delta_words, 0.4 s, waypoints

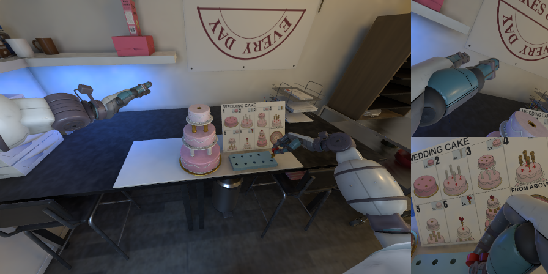R 382 503 548, -74 68 -1, 0 1 100, 0, tips 21 42 153, 25 69 154, 9 55 80. L -215 247 515, 83 49 26, 18 20 -96, 58, tips 88 -109 107, 46 -181 114, 8 -193 122. Base. Head -18 37. Camera 1474, 0 61 79, 100 0 0

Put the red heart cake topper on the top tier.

R left 55 up 72 away 7 tipaway 0t502513496i502487495m500501499 L right 0 close 1t501500500m500499498 B500500500 E500500
